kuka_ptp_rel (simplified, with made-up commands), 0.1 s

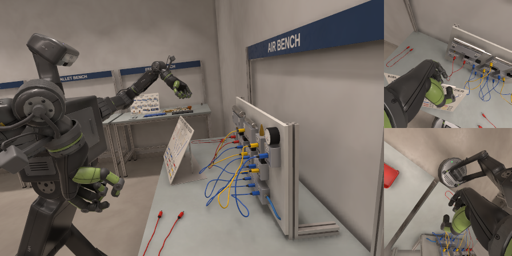R joints 90 88 -67 116 112 -96 -152, 373 -366 321, 67 28 -68, -73 12 -67, 15, tips 17 26 107, 17 68 108, 6 44 74, -10 40 66, -21 39 60. L joints 116 95 -82 105 -82 85 -104, 402 435 412, 25 -65 -72, -68 -64 35, 14, tips 17 -27 106, 17 -67 108, 7 -44 74, -10 -41 65, -21 -39 60. Torso joints 460. Base. Camera 595 -740 554, -14 96 -25, 99 11 -11

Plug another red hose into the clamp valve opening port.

R: PTP_REL {A1 0.02, A2 -0.06, A3 0.01, A4 0.03, A5 -0.01, A6 -0.01, A7 0.09}
R: GRIP(14.8)
L: PTP_REL {A1 -0.02, A2 0.02, A3 -0.02, A4 -0.07, A5 0.02, A6 -0.03, A7 -0.08}
L: GRIP(13.9)
SET_base({forward -5.3, left -7.9, turn_left -0.82})
